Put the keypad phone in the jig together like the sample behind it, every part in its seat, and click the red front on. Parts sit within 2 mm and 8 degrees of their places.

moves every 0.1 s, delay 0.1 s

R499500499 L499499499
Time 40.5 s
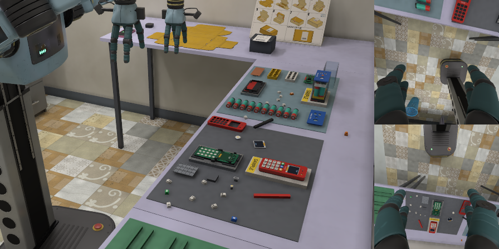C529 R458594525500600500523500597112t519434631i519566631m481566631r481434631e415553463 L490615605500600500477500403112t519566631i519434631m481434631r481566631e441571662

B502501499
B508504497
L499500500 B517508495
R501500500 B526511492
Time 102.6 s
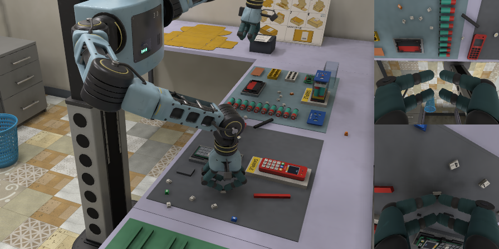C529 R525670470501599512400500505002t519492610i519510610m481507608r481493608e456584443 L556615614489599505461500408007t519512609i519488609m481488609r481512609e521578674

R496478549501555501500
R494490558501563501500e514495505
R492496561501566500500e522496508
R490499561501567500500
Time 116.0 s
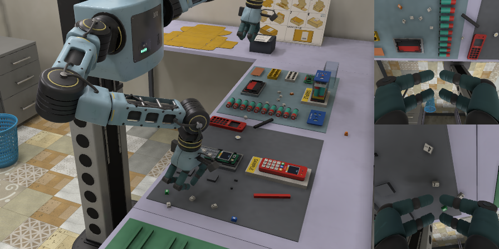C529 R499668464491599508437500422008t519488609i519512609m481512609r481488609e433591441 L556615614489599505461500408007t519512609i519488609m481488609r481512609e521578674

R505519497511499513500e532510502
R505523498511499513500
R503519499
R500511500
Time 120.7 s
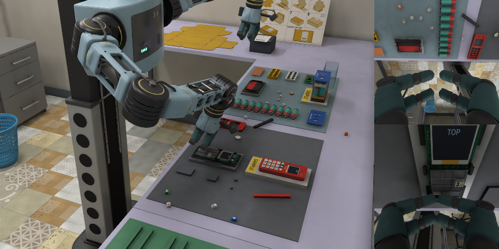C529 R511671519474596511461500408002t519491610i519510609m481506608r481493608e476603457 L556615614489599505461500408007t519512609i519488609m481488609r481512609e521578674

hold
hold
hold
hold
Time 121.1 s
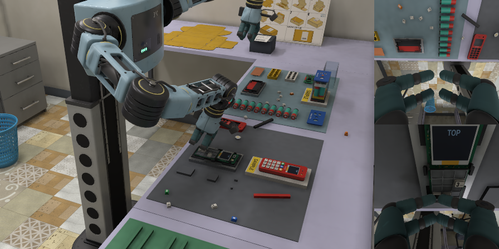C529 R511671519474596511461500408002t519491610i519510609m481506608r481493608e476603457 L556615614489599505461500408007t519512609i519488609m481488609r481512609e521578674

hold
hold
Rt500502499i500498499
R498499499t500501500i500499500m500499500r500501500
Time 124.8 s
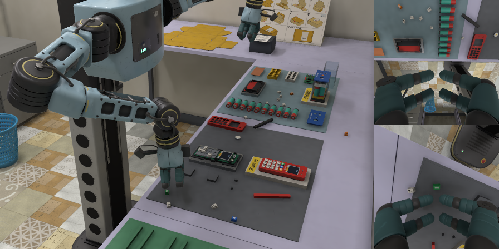C529 R492673467512599500501500600008t519488609i519512609m481512609r481488609e420587442 L556615614489599505461500408007t519512609i519488609m481488609r481512609e522578674

R498511501
R499505501
hold
hold
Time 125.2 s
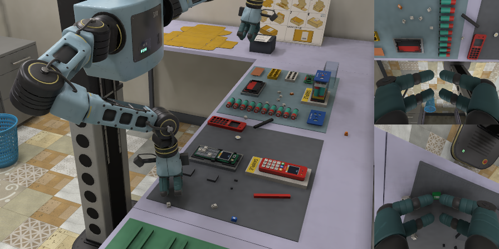C529 R492677467512599500501500600008t519488609i519512609m481512609r481488609e421588442 L556615614489599505461500408007t519512609i519488609m481488609r481512609e521578674

hold
Rt500505500i500495500m500495501r500505501
hold
Rt500505500i500495500
R499500500t500500499i500500499m500495500r500505500
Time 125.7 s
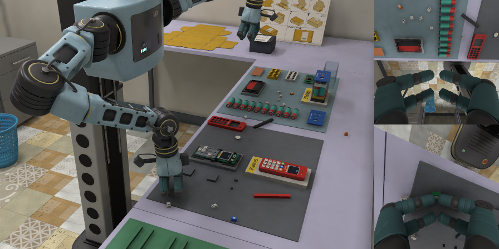C529 R492677467512599500501500600002t519491610i519509610m481508610r481493610e421588442 L556615614489599505461500408007t519512609i519488609m481488609r481512609e521577674

Rt500502498i500497497m500498498r500502498
hold
Rt500503499i500496498
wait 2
R499491500
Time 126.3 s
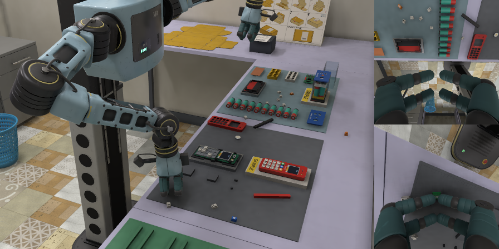C529 R491677467512599500501500600002t519491610i519510610m481507608r481493608e421588442 L556615614489599505461500408007t519512609i519488609m481488609r481512609e522578674

R500480501
R506465508500502500500
R513457517500505500500
R527464533500508500500e536495493
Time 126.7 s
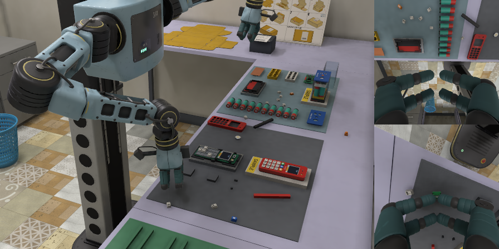C529 R494666470512599500504500600002t519491610i519510610m481507608r481493608e420587442 L556615614489599505461500408007t519512609i519488609m481488609r481512609e522578674

R539477547500511500500e563497492
R548490556500512500500e583500496
R550497560500513500500e590501505
R551499562500513499500
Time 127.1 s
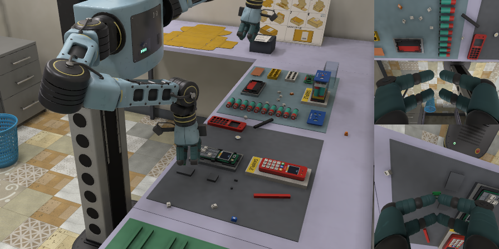C529 R510662488511599498518500598002t519491610i519510610m481507608r481493608e444586441 L556615614489599505461500408007t519512609i519488609m481488609r481512609e522578674

R549500563501513499500
R546503560501513499500
R541508553501513499500
R529517538501511499500
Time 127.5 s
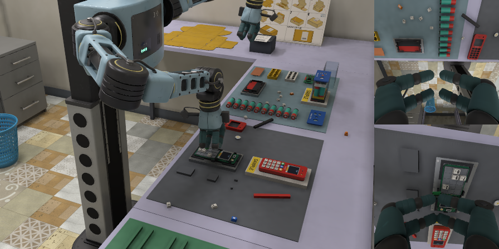C529 R524663505511599496531500595002t519491610i519510610m481507608r481493608e471589450 L556615614489599505461500408007t519512609i519488609m481488609r481512609e521578674

R517522521501509499500e526511519
R506519508e511507509
Re503504503
hold
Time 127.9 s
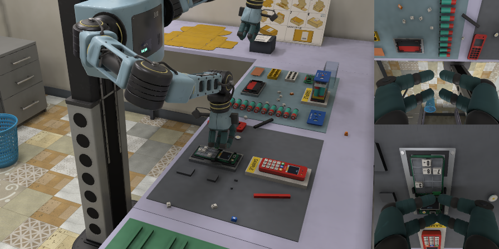C529 R529669511511599496539500592002t519491610i519510610m481507608r481493608e478592455 L556615614489599505461500408007t519512609i519488609m481488609r481512609e521578674

hold
hold
R499502500
R499505500
R499506500500501500500
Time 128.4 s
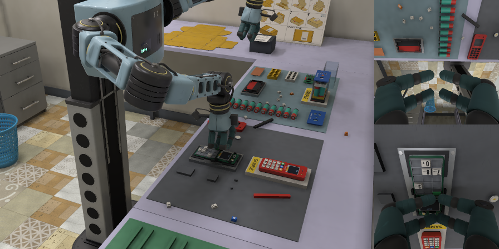C529 R528669511511599496539499592002t519491610i519510610m481507608r481493608e478593455 L556615614489599505461500408007t519512609i519488609m481488609r481512609e521578674

R499506500
R499505500
R499504500
hold
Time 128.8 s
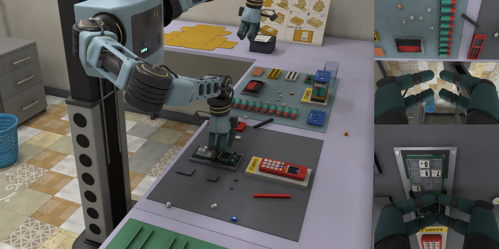C529 R529672511511599496539500592002t519491610i519510610m481507608r481493608e478594456 L556615614489599505461500408007t519512609i519488609m481488609r481512609e521578674

R498501499
hold
hold
R499500500
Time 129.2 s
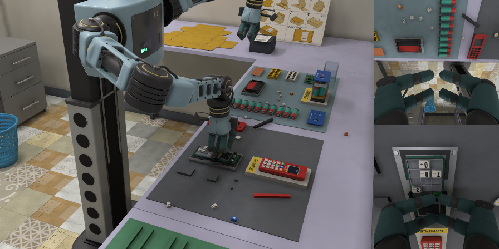C529 R528672511511599496539500592002t519491610i519510610m481507608r481493608e478594456 L556615614489599505461500408007t519512609i519488609m481488609r481512609e521578674

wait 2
R499499500t500501499i500498498
Rt500501500i500501500m500499500r500499500
R499498500t500498500i500502500m500502500r500498500
R499496499t500496500i500504500m500504500r500496500
R499488499i500503500m500504500r500496500
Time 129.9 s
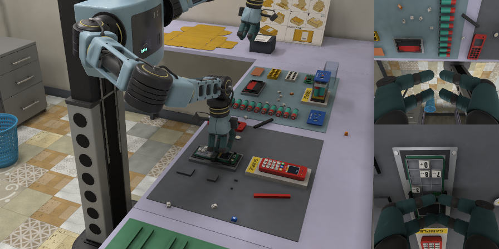C529 R528672511511599496539500592005t519490610i519511610m481508608r481492608e478594456 L556615614489599505461500408007t519512609i519488609m481488609r481512609e521578674

R498480496500499500500i500501499
R498473483500495500500t500500499m500502500
R497473466500489500500
R495480448500483500500
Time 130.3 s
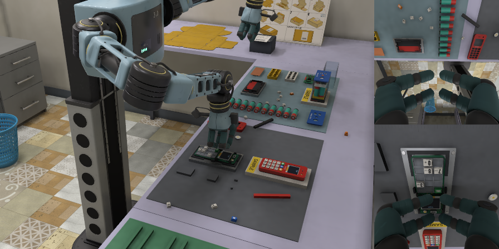C529 R528665508511599496537500593009t519487609i519512609m481511609r481489609e474590452 L556615614489599505461500408007t519512609i519488609m481488609r481512609e521578674

R494489436500477500500m500501501
R494496430499474500500
R494499428499473500500e455493482
R493500427499473500500e461493487
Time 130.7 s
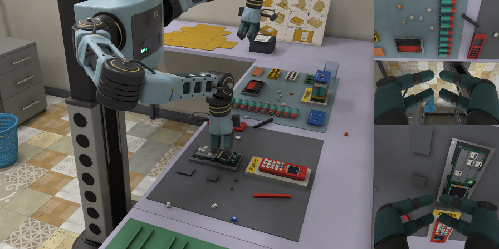C529 R527661484512599500507499600008t519488609i519512609m481512609r481488609e458587444 L556615614489599505461500408007t519512609i519488609m481488609r481512609e521578674

R493501428499472500500
R493503431499472500500
R493507439499473499500
R494515456499476499500
